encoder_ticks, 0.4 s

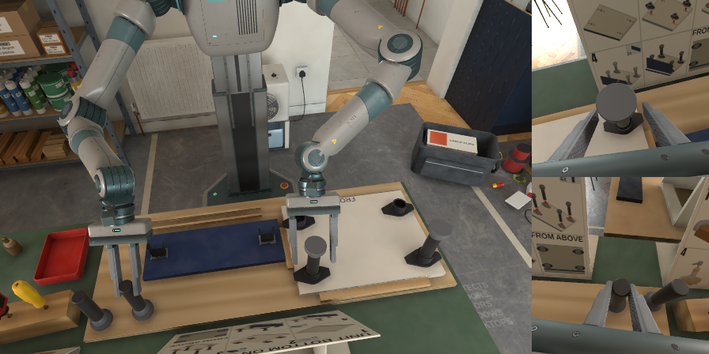R joints 49 35 -47 81 31 -67 -141, 824 -330 993, 62 -5 -78, -8 -100 0, 30. L joints 81 25 -111 85 42 -50 -100, 796 122 971, 61 -6 -79, -10 -99 0, 84. Torso joints 875. Base. Camera 1227 -32 1749, -68 7 -73, 13 99 -3
2600,2447,1508,2972,2405,1288,440,30,2973,2334,791,3011,2525,1476,905,84,875,0,0,2048

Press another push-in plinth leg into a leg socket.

2603,2453,1545,3033,2478,1227,493,0,2996,2360,797,3078,2522,1442,924,84,875,0,0,2048
